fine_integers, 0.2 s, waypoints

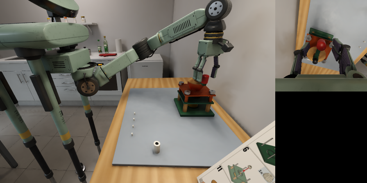R 808 -79 234, 2 1 -100, -95 -32 -3, 70. Base. Camera 551 -617 429, -7 89 -45, 100 6 -4
80808,-7856,23406,-25306,18258,-231,7000,0,0,0

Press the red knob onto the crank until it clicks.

80442,-7949,23101,-23457,16925,-2439,7002,0,-20,-1
